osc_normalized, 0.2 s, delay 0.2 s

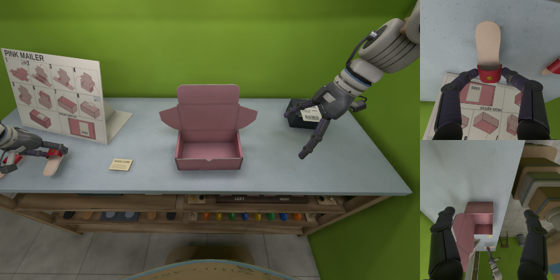R 414 -234 184, 1 35 -94, -100 4 0, 126, tips 0 -75 146, 0 74 147. L 431 529 62, 35 5 -93, -17 98 -1, 40, tips 0 28 146, 0 -28 147. Base. Head 0 50. Camera 100 1 527, 64 0 -77, 0 -100 0

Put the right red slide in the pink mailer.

[0.002, 0.000, -0.001, 0.000, 0.000, 0.000, -1.00, 0.000, 0.000, 0.000, 0.000, 0.000, 0.000, 0.002, 0.001, -0.001, 0.000, 0.000, 0.000, 0.61, 0.000, -0.014, -0.006, 0.000, 0.017, -0.007, 0.000, 0.000, 0.000, 0.000, 0.000]
